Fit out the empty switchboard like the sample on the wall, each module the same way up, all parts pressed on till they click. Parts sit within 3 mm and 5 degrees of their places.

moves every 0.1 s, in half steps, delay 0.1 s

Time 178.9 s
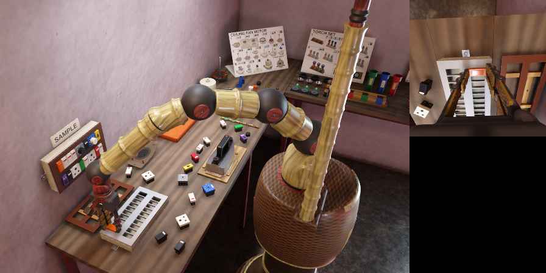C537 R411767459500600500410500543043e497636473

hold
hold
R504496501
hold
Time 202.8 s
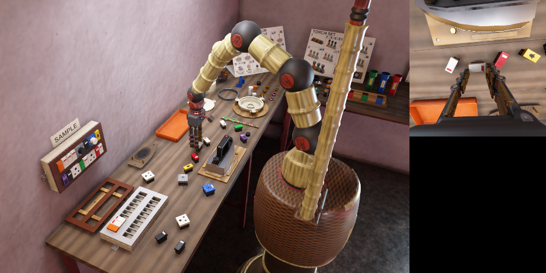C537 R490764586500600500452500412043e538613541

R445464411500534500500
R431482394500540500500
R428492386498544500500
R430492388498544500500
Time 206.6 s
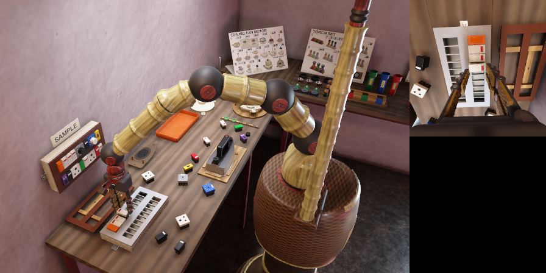C537 R420762477500600500410500544043e503626482

R502522502
R502528502
R502528502
R502530502
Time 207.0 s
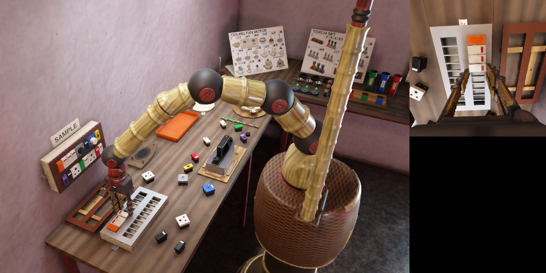C537 R420765477500600500410500544043e501629483

R502534502
R502534502
hold
hold
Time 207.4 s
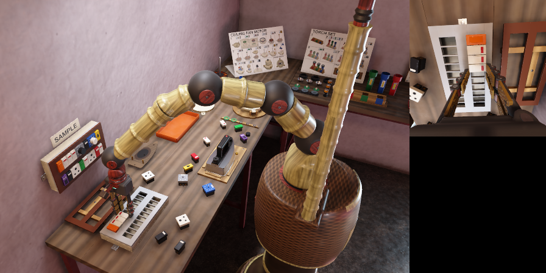C537 R420767477500600500410500544043e500630483

R502512502
R502502502
R502496502
R502494502
hold
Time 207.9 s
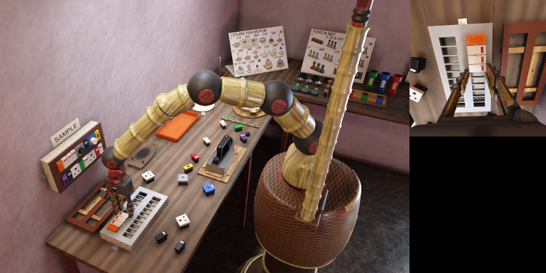C537 R420767477500600500410500544043e501630483

hold
hold
R502494502500500500515
R502496502
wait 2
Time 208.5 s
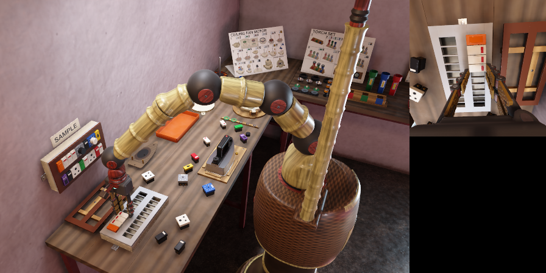C537 R420767477500600500410500544043e501629483

hold
hold
hold
hold
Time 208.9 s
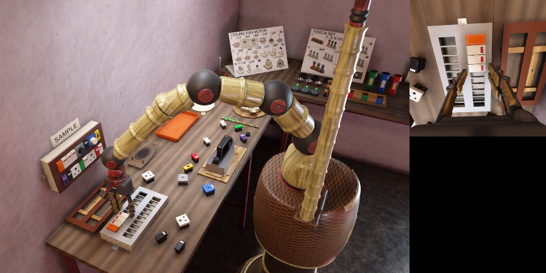C537 R419767477500600500410500544058e501629483

hold
hold
R507476503500496502500
R512456510500490502500
R533452532500466500500
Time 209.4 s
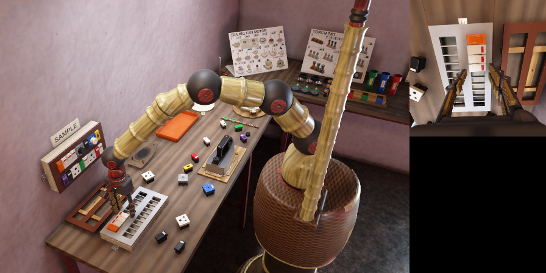C537 R420766477500600500410500543058e502628483

R559468557500442498500
R574480573500426500500
R580486580500418500500
R582490581502414498500
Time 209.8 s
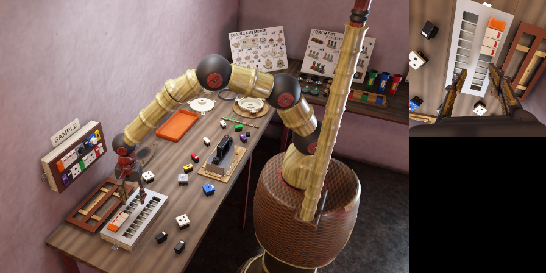C537 R430758487499600500400499506058e510617488

R582492581502412498500
R582492579502412500500
R582492581502412500500
R582490581502412500500
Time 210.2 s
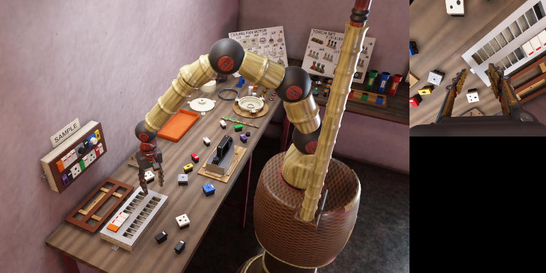C537 R447757505499600499417499445058e520609497

R582490581502414498500
R577492576502418498500
R569496570502424498500
R556506556502438500500
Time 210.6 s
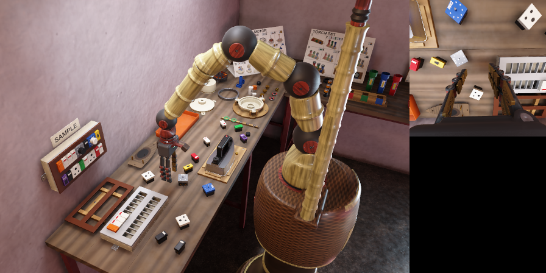C537 R464756522499600499466499406058e529603506

R541516543502456500500
R525524523502476500500
R510524508502490498500
R502512502
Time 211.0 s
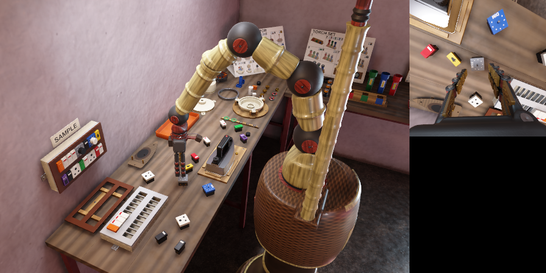C537 R474760531500600499500499400058e531604511

hold
R502496502
hold
R502500502
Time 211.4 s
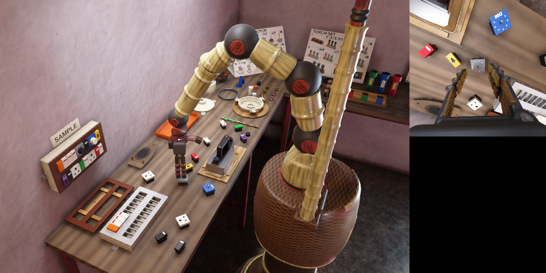C537 R473761531500600500501500400058e531605511

R502518500
R502538498
R504544497
R502534500500500502475
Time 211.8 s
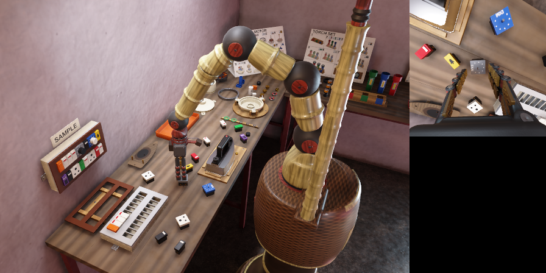C537 R474765531501600500501500400058e528608512

R504518499
R502504500
hold
hold
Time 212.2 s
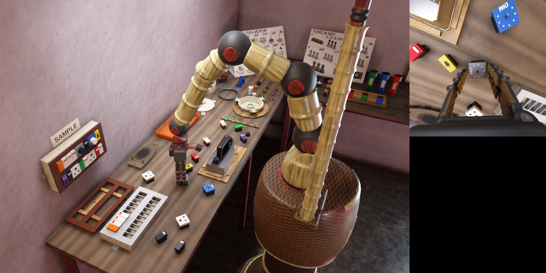C537 R474771531500600500501500400052e526611513

R502498502
hold
hold
hold
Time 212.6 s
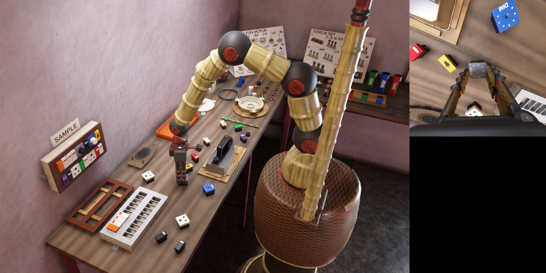C537 R474771531500600500501500400044e525611513

R502472500500502500500
R497446496500506500500
R480434480500524500500
R463442461500546500500
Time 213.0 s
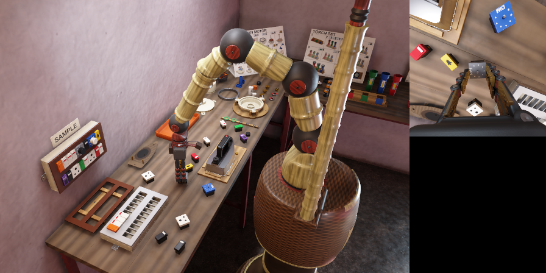C537 R473766530500600500499500400043e528607511

R441460443500568500500
R429480433498582500500
R424490430498588500500
R424490430498588502500
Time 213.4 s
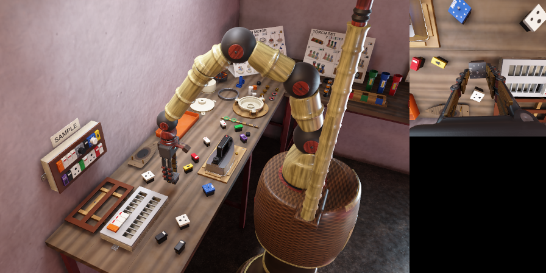C537 R461758519501600501454501411043e526606504

R426488427498588502500
R426488427498590502500
R426488429498590502500
R426488429498588502500
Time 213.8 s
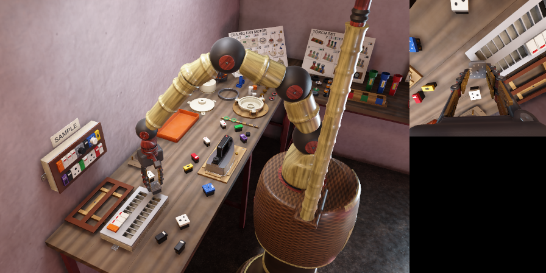C537 R444756503501600501409501458043e518610496

R429488433498584502500
R434490436498578502500
R448500447498566502500
R461506461498552502500
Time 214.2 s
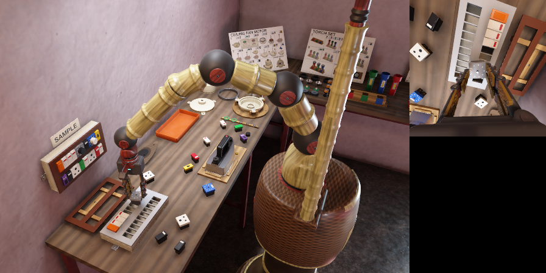C537 R428755488501600501402501519043e510617488

R479516478498530502500
R493518493498512502500
R500512500
hold
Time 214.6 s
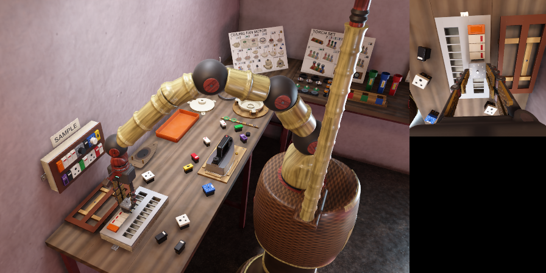C537 R422758483500600500410500543043e506622486

hold
hold
R504500501
R502506502
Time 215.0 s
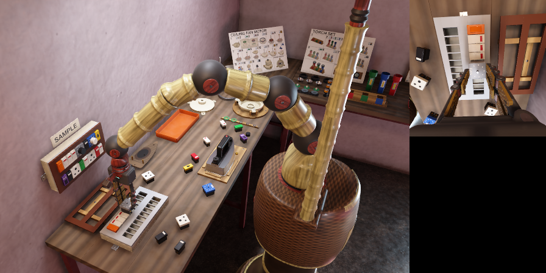C537 R422759483500600500410500544043e506623486

R502512502
R502516502
R502518502
R502518502
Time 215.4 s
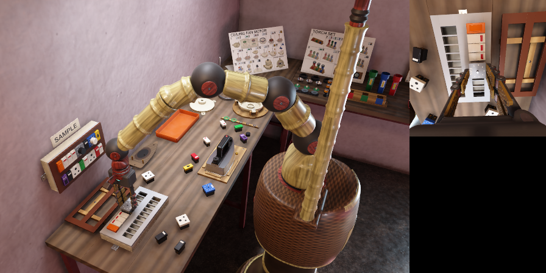C537 R422763483500600500410500544043e504624486

R502520502
R502528502
R502526500
R502528500
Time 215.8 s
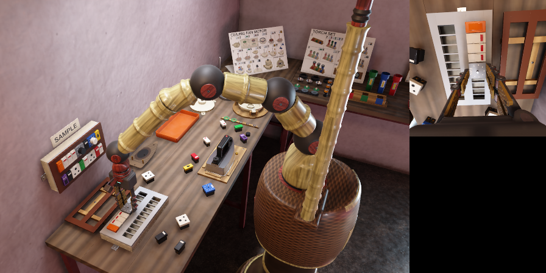C537 R422765483500600500410500544043e503627486

R502532502
R502530502
Re483512497
hold
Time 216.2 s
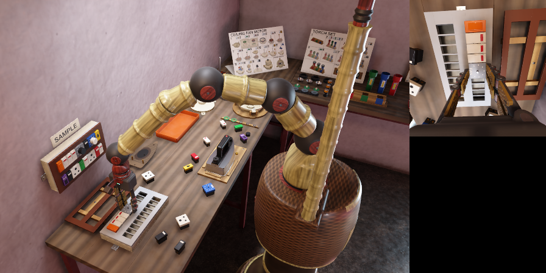C537 R422767483500600500410500544043e502629486

hold
R502524502500500502500
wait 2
R502512502
R502502502
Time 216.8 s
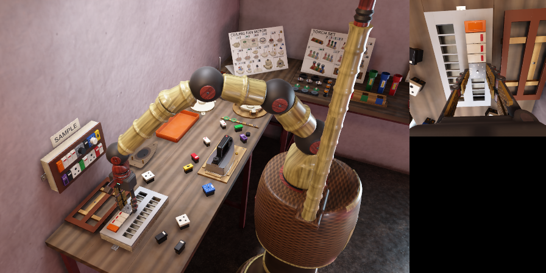C537 R422767483500600500410500544043e501629486

R502496502
R502494502
hold
hold
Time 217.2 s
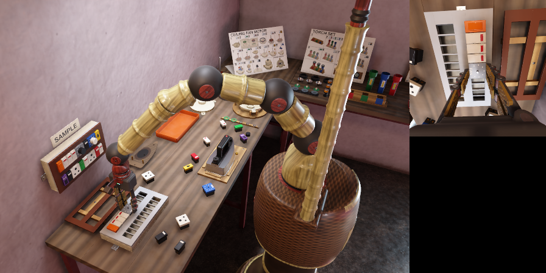C537 R422767483500600500410500544043e502627486

hold
R502494502500500502515
R502496502
hold
hold
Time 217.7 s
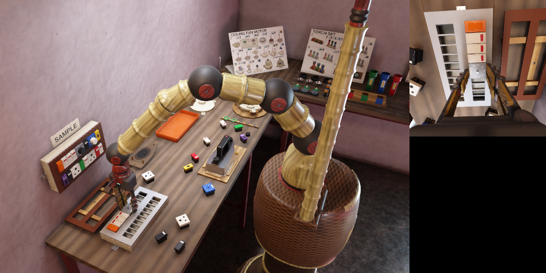C537 R422767483500600500410500544045e502627486

hold
hold
hold
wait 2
R506478499500498500500
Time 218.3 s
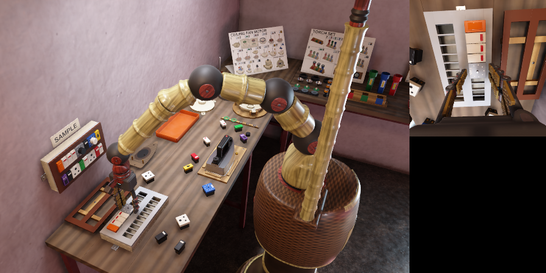C537 R422767483500600500410500544058e503627485

R511460494500492500500
R530452476500476500500
R554460454500456500500
R575474436500436500500
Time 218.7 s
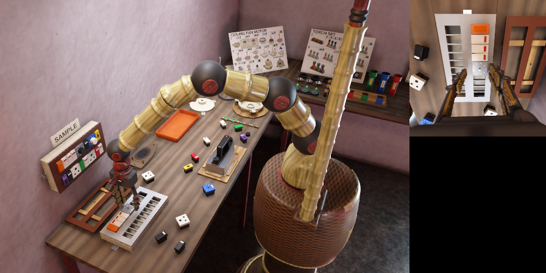C537 R425761481500600500407500536058e506621484

R585482427500424500500
R591488424500422498500
R587488425500424498500
R580492433500430498500
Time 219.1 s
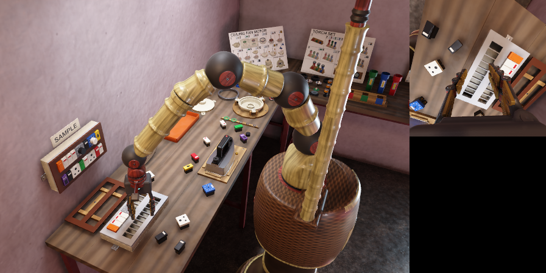C537 R442757465499600500401499485058e517611477

R570494441500440498500
R554506454500452498500
R538518468500466498500
R521524483500482498500
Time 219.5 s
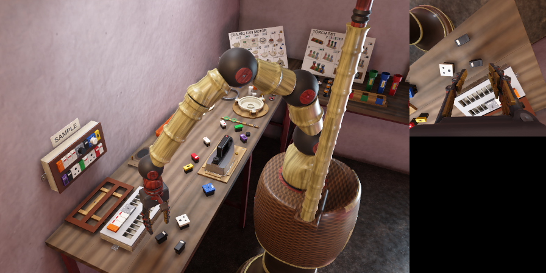C537 R457756452499600501418500442058e524607470

R509520494
R502510502
R502500502498500500500
hold
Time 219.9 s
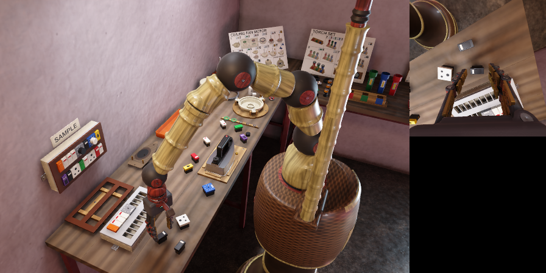C537 R459761450500600501423501436058e523609468

hold
R502520502
R502542502
R504546501
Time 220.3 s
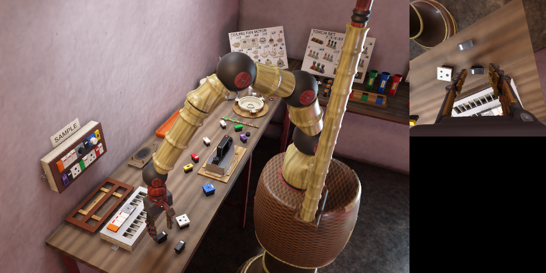C537 R459764450500600500423500436058e520612468

R502530500500500502475
R504516501
R504506501
hold
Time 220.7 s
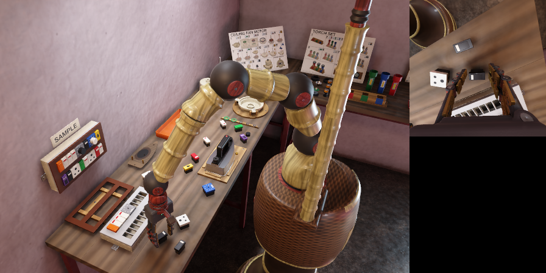C537 R459771450500600500423500436058e519614467

hold
hold
hold
R502496502
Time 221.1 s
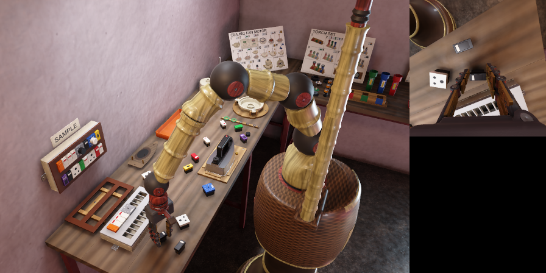C537 R459771450500600500423500436044e518615467

hold
hold
R502472502
R499446506500494500500
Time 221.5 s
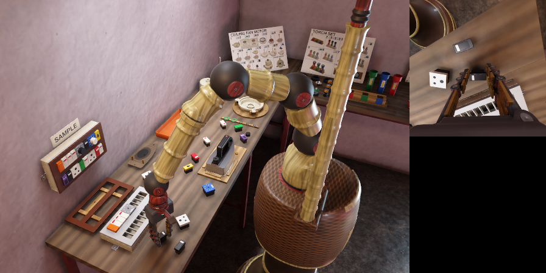C537 R459771450500600500423500436043e518615467

R489432518500476500500
R481438535500456498500
R465454550500434500500
R455470560502420500500
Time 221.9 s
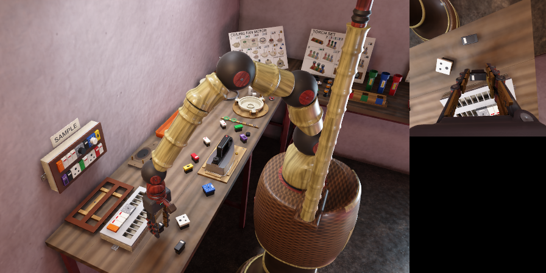C537 R457759454500600500436500423043e523608471

R454482565502414500500
R452482563502414500500
R454482565500412502500
R456482564500412502500
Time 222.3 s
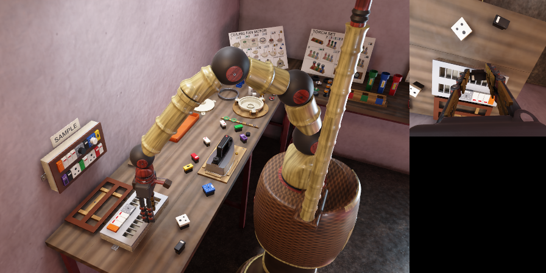C537 R446755467501600500492500400043e519609478

R456484564502412502500
R456488564502414502500
R456494562502416502500
R457498560500420502500
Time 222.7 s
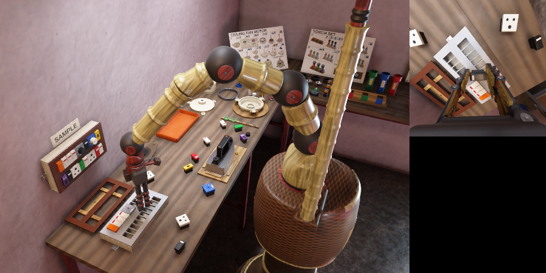C537 R436753481500600500554500416043e515612485

R467510550500432500500
R477522535500450502500
R488526519502472502500
R497522507
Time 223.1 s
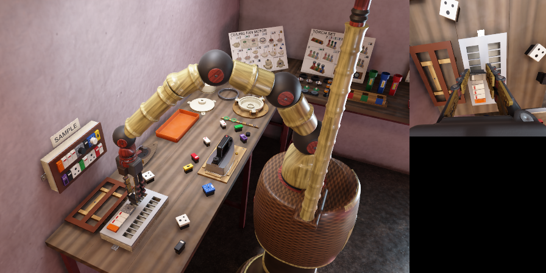C537 R428756492501600499588499452043e509617490

R502510500500498502500
hold
hold
R502496502
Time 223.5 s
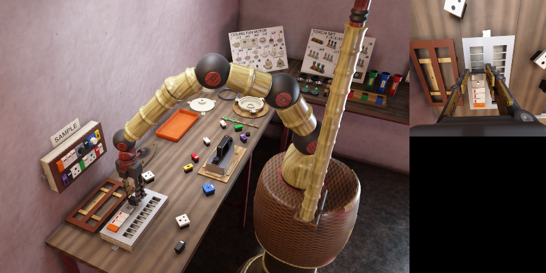C537 R427759492500600500590500456043e508619490

hold
R502502502
R502506502
R502512502
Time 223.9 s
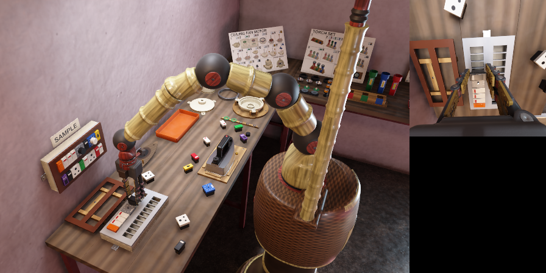C537 R427759492500600500590500456043e508620491

R502516500
R502518500
R502518502
R502520502
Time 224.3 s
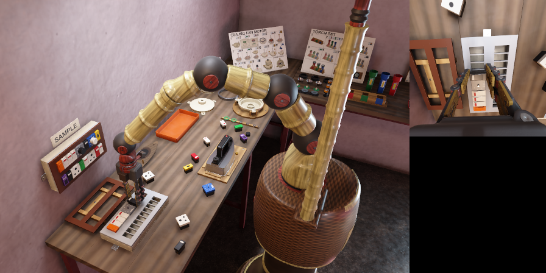C537 R427763492500600500590500456043e506622491

R502528502
R502530502
R502528502
R502532502
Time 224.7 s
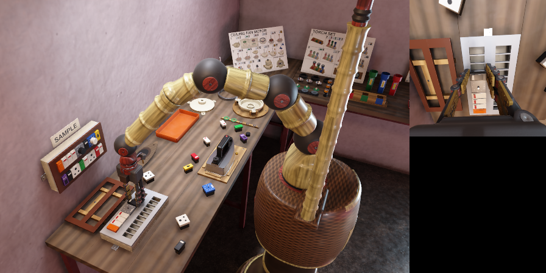C537 R427765492500600499590500456043e505624491

R502534502
hold
hold
hold
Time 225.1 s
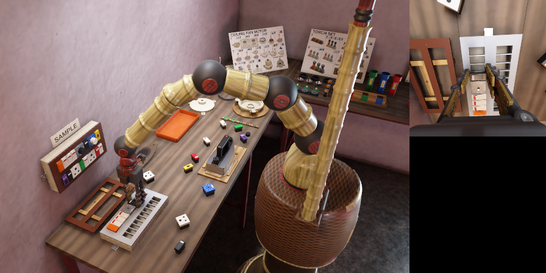C537 R427767492500600499590500457043e504626491

R504512501
R504502501
R504496501
R504494501
hold
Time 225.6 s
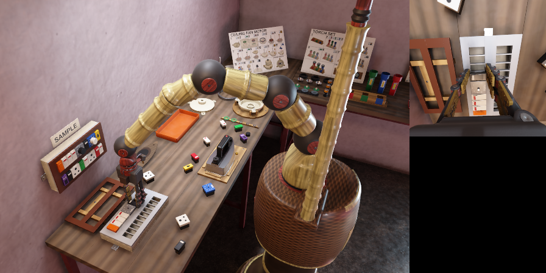C537 R427767492500600499590500457043e505625491

hold
hold
hold
R502494502502500500515
R502496502
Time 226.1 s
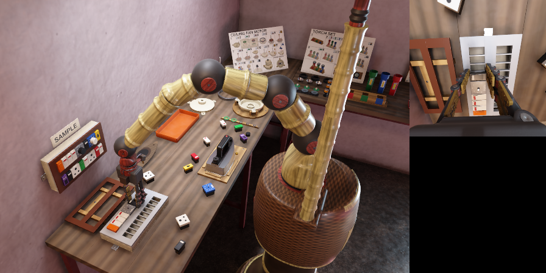C537 R427767492500600500590500456043e505624491

hold
hold
hold
hold
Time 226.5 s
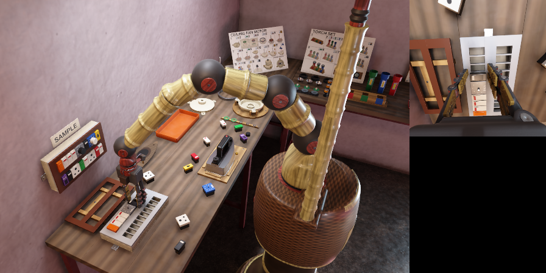C537 R427767492500600500590500456056e505624491

hold
hold
R509476502
R522456506498494500500
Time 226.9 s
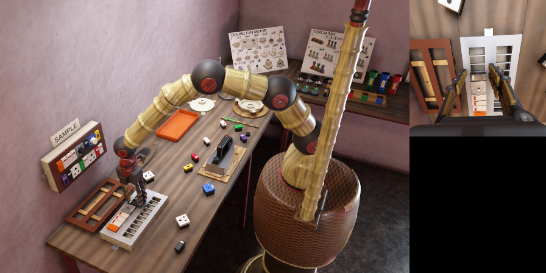C537 R427767492501600500590500456058e505624491

R557452517498482502500
R596464529500470500500
R618476539500462500500
R627486541500456500500
